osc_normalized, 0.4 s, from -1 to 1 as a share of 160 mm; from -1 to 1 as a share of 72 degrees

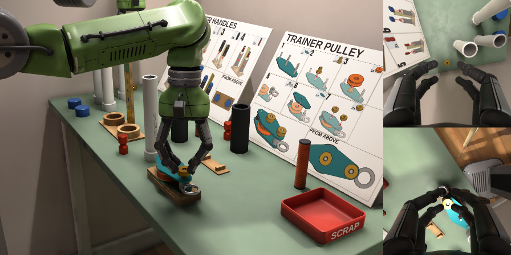R 388 -116 89, -3 -13 -99, -98 19 0, 14, tips 19 -15 147, 18 15 147, -18 15 147, -18 -15 147. L 286 592 193, 1 -4 -100, -98 -20 0, 36, tips 18 26 147, 18 -26 147, -18 -26 147, -18 26 147. Base. Camera 325 -807 455, 10 92 -39, 99 -11 0

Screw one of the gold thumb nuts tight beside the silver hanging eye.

[0.081, 0.032, 0.000, -0.003, 0.000, 0.711, 0.76, 0.000, 0.000, 0.000, 0.000, 0.000, 0.000, 0.000, 0.000, 0.000, 0.000, 0.000, 0.000, 0.000, 0.000, 0.000, 0.000, 0.000, 0.000, 0.43, 0.000, 0.000, 0.000, 0.000, 0.000, 0.000, 0.000, 0.000, 0.000, 0.000, 0.000, 0.000, 0.000, 0.000, 0.000]
